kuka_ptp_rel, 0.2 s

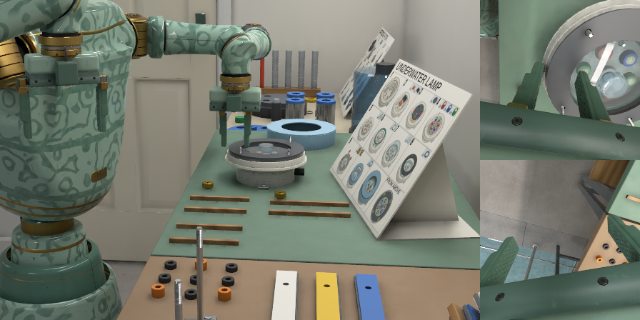R joints 124 83 -84 127 -127 143 -147, 358 -371 1037, -1 0 -100, 67 75 -1, 110. L joints 98 36 -85 117 126 -116 48, 445 123 905, 0 0 -100, 95 32 0, 40. Torso joints 233. Base. Camera 1089 -1316 1319, -39 88 -28, 91 40 0

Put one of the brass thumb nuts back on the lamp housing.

R: PTP_REL {A1 0.01, A2 -0.19, A3 0.04, A4 0.05, A5 0.04, A6 0.03, A7 0.22}
L: PTP_REL {A1 2.90, A2 3.73, A3 0.31, A4 3.01, A5 3.74, A6 -0.81, A7 -0.04}
